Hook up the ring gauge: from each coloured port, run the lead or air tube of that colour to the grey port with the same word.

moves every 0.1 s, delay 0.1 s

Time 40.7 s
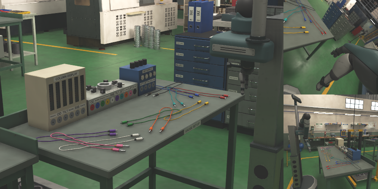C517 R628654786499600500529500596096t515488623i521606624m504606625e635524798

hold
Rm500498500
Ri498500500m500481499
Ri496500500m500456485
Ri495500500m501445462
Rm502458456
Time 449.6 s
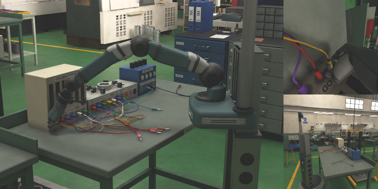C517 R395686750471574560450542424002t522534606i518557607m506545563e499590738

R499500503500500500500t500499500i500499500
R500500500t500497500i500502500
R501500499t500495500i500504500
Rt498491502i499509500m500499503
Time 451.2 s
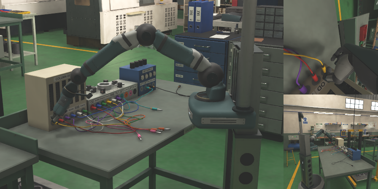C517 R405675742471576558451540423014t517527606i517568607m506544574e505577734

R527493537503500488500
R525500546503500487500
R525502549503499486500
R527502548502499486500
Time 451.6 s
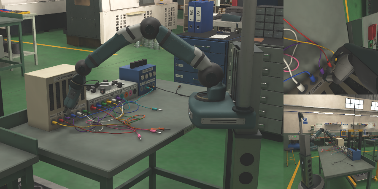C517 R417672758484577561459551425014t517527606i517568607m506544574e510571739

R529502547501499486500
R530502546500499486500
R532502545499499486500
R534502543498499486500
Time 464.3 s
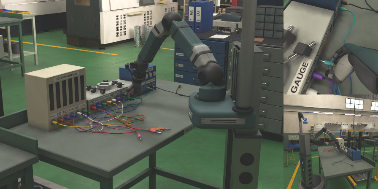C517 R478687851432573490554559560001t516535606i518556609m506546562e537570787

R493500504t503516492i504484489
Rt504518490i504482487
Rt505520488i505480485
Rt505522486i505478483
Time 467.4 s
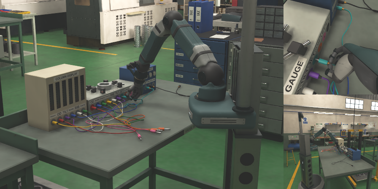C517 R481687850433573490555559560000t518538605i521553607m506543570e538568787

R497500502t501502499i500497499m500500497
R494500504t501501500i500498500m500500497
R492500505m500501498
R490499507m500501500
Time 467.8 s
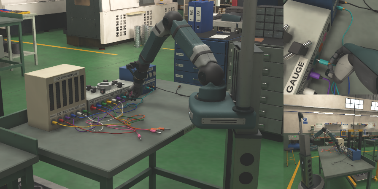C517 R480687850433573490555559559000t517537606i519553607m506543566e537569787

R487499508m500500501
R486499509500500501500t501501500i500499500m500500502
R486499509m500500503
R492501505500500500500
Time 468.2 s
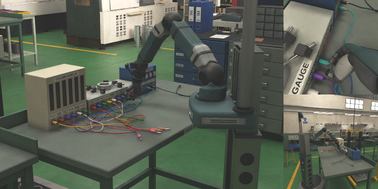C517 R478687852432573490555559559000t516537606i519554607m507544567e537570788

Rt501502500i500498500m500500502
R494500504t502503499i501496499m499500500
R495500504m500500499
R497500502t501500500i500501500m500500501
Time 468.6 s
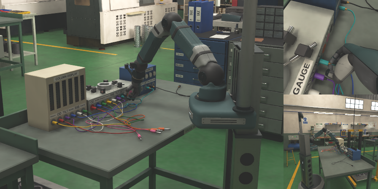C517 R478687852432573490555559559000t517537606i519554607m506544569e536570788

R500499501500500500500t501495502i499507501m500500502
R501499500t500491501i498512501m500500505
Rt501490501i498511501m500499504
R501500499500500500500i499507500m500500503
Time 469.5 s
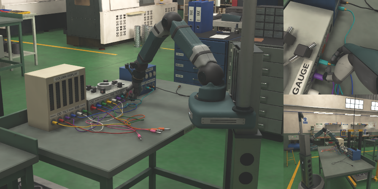C517 R478687852432573491555559559013t518527607i517567608m506543575e537570787

R516485498500500499500
R524477494
R527473489501500499500
R524475487m500500499
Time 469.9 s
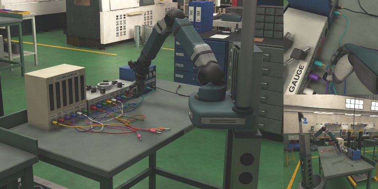C517 R485681851433573491556559559013t517527607i517567608m506544575e541564785

R519480487
R511488492
hold
hold
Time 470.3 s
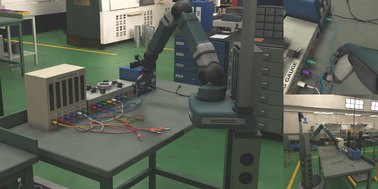C517 R493672846433574492556558559013t517527607i517567608m506544574e548556778

hold
hold
hold
Rt501499501i500501502
Rt501494508i498508510
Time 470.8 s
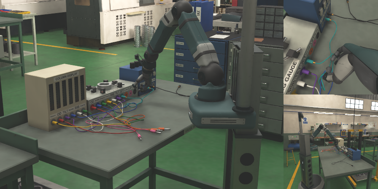C517 R493672846433574491556558559013t517527607i517567608m506544574e548556778

Rt501480517i497523517
Rt500470516i498531514
Rt498468508i500525506
Rt498480500i501515498
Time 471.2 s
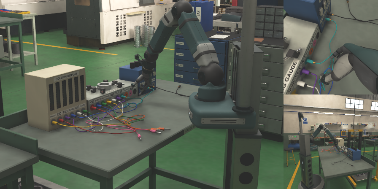C517 R493672846433574491556558559052t518503625i514596626m506544574e548556778

Rt498490498
hold
hold
hold
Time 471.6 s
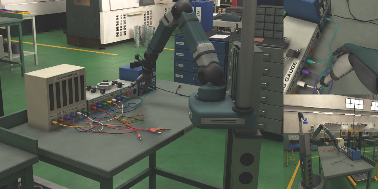C517 R493672846433574492556558559071t516488623i515605624m506544574e548556778

R489500489498498499500t500504501i500493502
R478500477496495498500t500511501i500482502
R470499467495494498500t500514501
R467499461495493497500t499513500i500488500
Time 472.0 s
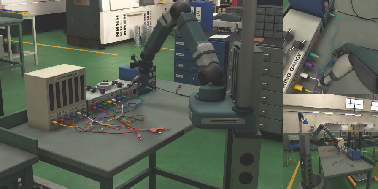C517 R487672839435575486555559560058t516495624i515593626m506544574e546556777

R466500458494493497500t499511500i500489500
R467500456494493496500t500512500i500488500
R469500454495492496500t500513500i500488500
R471499453495492496500t500511500i500488500
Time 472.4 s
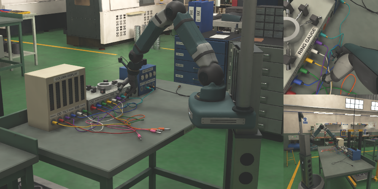C517 R473672821441576473552561560036t515510625i515578626m506544574e539555771

R474499452495492495500t500510500i500492500
R476500451495493495500t500509500i500494500
R478500450496493495500t500506500i500498500
R480499450496492494500t501509498i502486497m500500499
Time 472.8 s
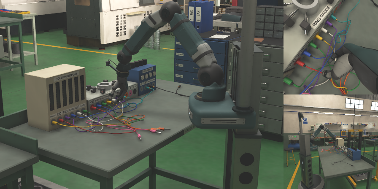C517 R463672800450578462549562561019t515523625i515569626m506544574e533556764

R483499449496492494500t500503500i500498500m499500500
R485500448497492494500t501511497i501489497m500500499
R487500448497492494500t502521493i503482493m500500497
R490500448497492493500t500499501i499504501m500500501
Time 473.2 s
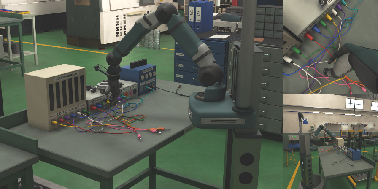C517 R456672777463580452547560564005t516531623i516559624m506544574e528556756

R493500447498492493500
R495500448498492494500m500500502
R498499448499492493500
R500499448499492493500
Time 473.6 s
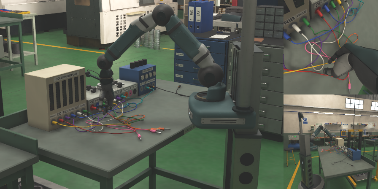C517 R454672754477581447546558568011t515529624i515565625m506544575e524557747

R503500448500492493500
R505500448500492493500
R507499449500492492500
R510499450501491492500
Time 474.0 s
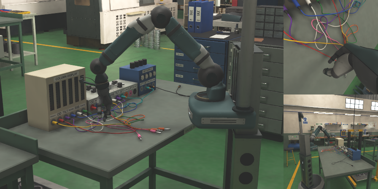C517 R456672730492583445543553573012t515528625i515565626m506544575e521558736

R513500451501491493500
R515500451502491493500
R517500452502492493500
R519500453503492493500
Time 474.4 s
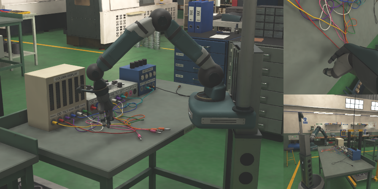C517 R462672707508584447539546580012t515528625i515565626m506544575e520560725

R522499455503491493500
R525499456504491493500
R527500457504491493500
R528500458505491493500
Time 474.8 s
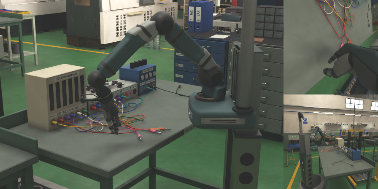C517 R473672687523586454533538587012t515528625i515565626m506544575e521562713

R531500460505490494500
R533500461505490494500
R535500463506490494500
R537500465507490495500
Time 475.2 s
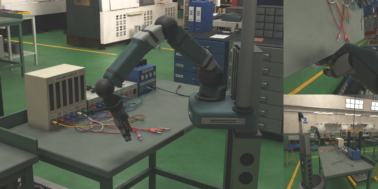C517 R488672669537586466522528593012t515528625i515565626m506544575e525564701

R539499467507490495500
R541499469507490496500
R542500472508490496500
R543500474508490496500
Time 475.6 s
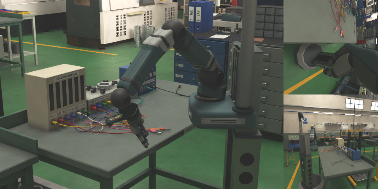C517 R506672654547587482509516598012t515528625i515565626m506544575e531567689

R545500476508489497500
R547500478509489498500
R548500481509489498500
R547500484509489499500
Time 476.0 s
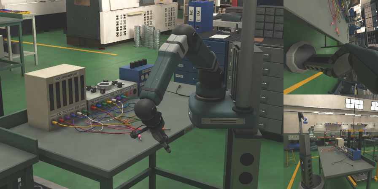C517 R527672644551586502493502600012t515528625i515565626m506544575e541570677

R541500488508490499500
R532500493506492499500
R517500497503496500500
R504500500501499500500
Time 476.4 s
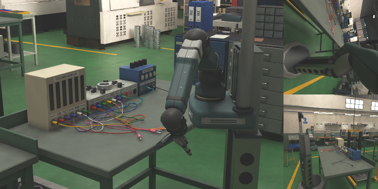C517 R544672640550585518480491598012t515528625i515565626m506544575e552573669

hold
hold
hold
hold
B499500498
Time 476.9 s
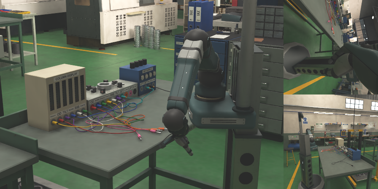C517 R544672640550584518480491598012t515528625i515565626m506544575e552573669

B496500493
B492500486
B488500477
B483500469
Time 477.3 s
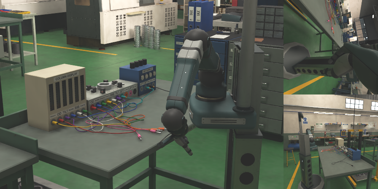C517 R544672641551584517482491598012t515528625i515565626m506544575e553573669

B479501462
B476501455
B473501450
B469502444
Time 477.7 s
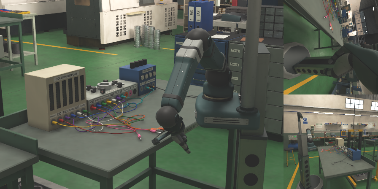C517 R543672646552584511493491599012t515528625i515565626m506544575e554573673

R500500500 B465502437
B463502433
B461503429
R500500501 B459503425
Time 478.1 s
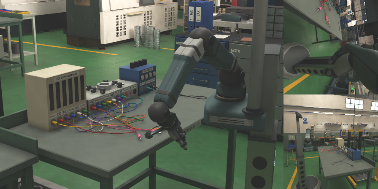C517 R542672655554584502511491599012t515528625i515565626m506544575e559574680

B457503423
B455503421
B454504418
R499500500500500500500 B454504416
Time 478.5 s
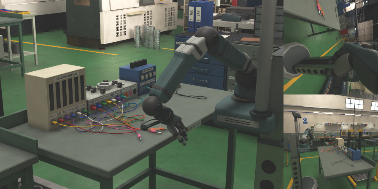C517 R543672666552584489534491594012t515528625i515565626m506544575e565573686

B454504417
R500500500 B454504419
B454504419
B456504421
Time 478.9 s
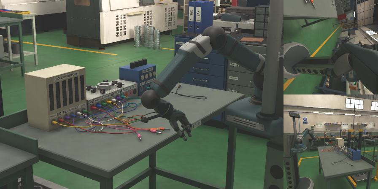C517 R547672678548584476557491582012t515528625i515565626m506544575e574574692

B457504423
B459503427
B461503432
B464503435
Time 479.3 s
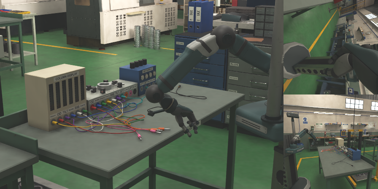C517 R554672687541584465574491566012t515528625i515565626m506544575e583573694

B466503439
B470502446
R500500499 B473502452
B477502459
